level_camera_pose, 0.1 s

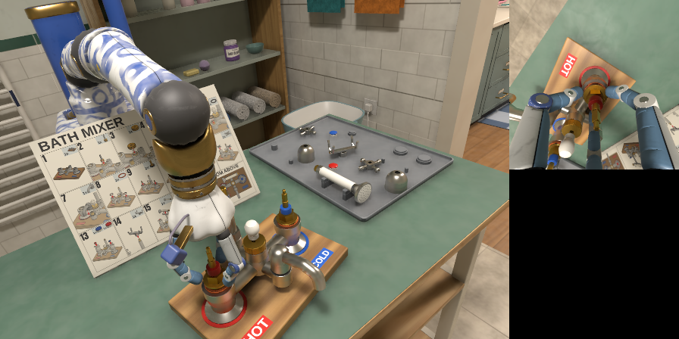R -112 381 345, -2 100 -5, -75 2 66, 40, tips 0 -28 147, 25 14 147, -24 14 146. Base. Camera 498, -7 52 85, 99 13 0
R472595336498600495425502566040t500500500i500500500m500500500 B500500500

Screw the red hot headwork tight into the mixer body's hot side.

R472595336498600496407500536040
